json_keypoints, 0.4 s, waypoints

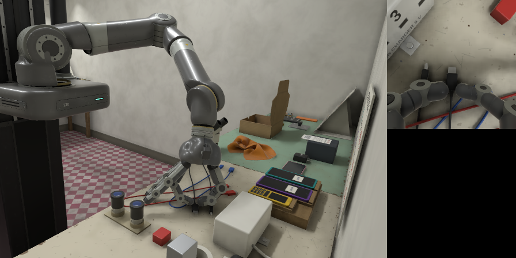R 548 18 772, 10 -33 -94, -90 -42 5, 9, tips 0 -17 159, 30 121 160, 0 16 161, -30 124 157. Camera 751 -535 1146, -36 89 -28, 92 39 7
{"arm": {"points": [535.6, 57.4, 885.1, 561.0, 24.2, 771.7, 534.6, 11.8, 773.2], "thumb": [0.0, -16.7, 158.6], "index": [30.3, 121.1, 160.2], "middle": [0.0, 15.8, 161.0], "ring": [-30.3, 124.2, 157.2]}}

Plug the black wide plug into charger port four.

{"arm": {"points": [535.0, 57.5, 884.8, 556.7, 22.1, 771.8, 538.6, 13.7, 772.7], "thumb": [0.0, -0.2, 147.5], "index": [30.3, 110.7, 168.7], "middle": [0.0, -11.8, 142.4], "ring": [-30.3, 111.2, 167.5]}}
